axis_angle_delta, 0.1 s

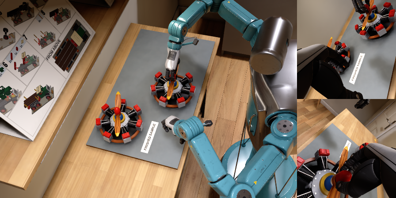R 503 -146 164, 0 -1 -100, 38 93 -1, 20, tips 15 29 124, 22 65 126, 4 64 126. L 496 202 215, 0 0 -100, -62 78 1, 63, tips 15 -8 124, 21 -86 125, 4 -86 126. Base. Camera 491 908 1427, 8 -59 -81, -100 -3 -7

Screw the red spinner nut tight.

right position: -0.1 0.0 0.0; rotation: -0.01 0.00 -1.00 23.3; gripper: 0.5; thumb: 0.2 1.0 -0.2; index: -0.2 -0.9 -0.2; middle: 0.0 -0.6 -0.2
left position: 0.0 -0.1 0.1; rotation: 0.93 -0.27 -0.26 0.1; gripper: 6.3; thumb: 0.0 0.0 0.0; index: 0.0 0.0 0.0; middle: 0.0 0.0 0.0
base: 0.0 0.0 0.0
